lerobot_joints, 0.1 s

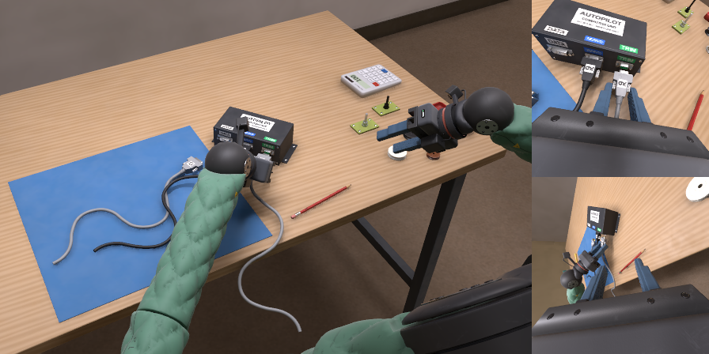R joints 28 37 -39 127 -139 66 76, 693 -64 159, 55 55 -62, -8 -71 -70, 50. L joints 30 38 -38 102 -127 52 -8, 844 169 32, 55 -53 -65, -69 -72 0, 29. Torso joints 719. Camera -109 539 948, 68 -28 -68, -36 -93 2
{"right_j1.pos": 28.3, "right_j2.pos": 37.4, "right_j3.pos": -38.8, "right_j4.pos": 126.9, "right_j5.pos": -138.9, "right_j6.pos": 66.2, "right_j7.pos": 76.3, "right_grip.pos": 45, "left_j1.pos": 29.6, "left_j2.pos": 38.0, "left_j3.pos": -37.8, "left_j4.pos": 101.6, "left_j5.pos": -126.5, "left_j6.pos": 51.9, "left_j7.pos": -7.8, "left_grip.pos": 26, "t1.pos": 719.5}

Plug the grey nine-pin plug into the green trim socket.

{"right_j1.pos": 28.3, "right_j2.pos": 37.4, "right_j3.pos": -38.8, "right_j4.pos": 126.9, "right_j5.pos": -138.9, "right_j6.pos": 66.1, "right_j7.pos": 76.3, "right_grip.pos": 45, "left_j1.pos": 30.0, "left_j2.pos": 37.8, "left_j3.pos": -38.0, "left_j4.pos": 101.4, "left_j5.pos": -126.7, "left_j6.pos": 52.4, "left_j7.pos": -7.6, "left_grip.pos": 0, "t1.pos": 719.5}
